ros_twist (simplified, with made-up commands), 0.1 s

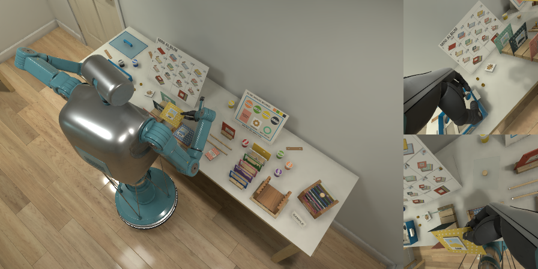R 362 -147 988, -18 94 -29, 37 -21 -90, 0, tips 15 40 124, 22 51 126, 4 52 125. L 332 361 972, 0 0 -100, -95 30 0, 16, tips 17 -25 107, 17 -69 108, 6 -44 74. Base. Camera -405 -700 2438, 43 24 -87, 50 -86 1

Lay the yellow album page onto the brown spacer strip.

right_twist: {linear: {x: 0.012, y: -0.097, z: -0.101}, angular: {x: 0.01, y: 0.66, z: -0.11}}
right_gripper: {position: 0.000}
right_thumb: {thumb_x: 0.000, thumb_y: 0.000, thumb_z: 0.000}
right_index: {index_x: 0.000, index_y: 0.000, index_z: 0.000}
right_middle: {middle_x: 0.000, middle_y: 0.000, middle_z: 0.000}
left_twist: {linear: {x: 0.000, y: 0.000, z: 0.000}, angular: {x: 0.00, y: 0.00, z: 0.00}}
left_gripper: {position: 0.016}
left_thumb: {thumb_x: 0.000, thumb_y: 0.000, thumb_z: 0.000}
left_index: {index_x: 0.000, index_y: 0.000, index_z: 0.000}
left_middle: {middle_x: 0.000, middle_y: 0.000, middle_z: 0.000}
cmd_vel: {linear: {x: 0.000, y: 0.000}, angular: {z: 0.00}}
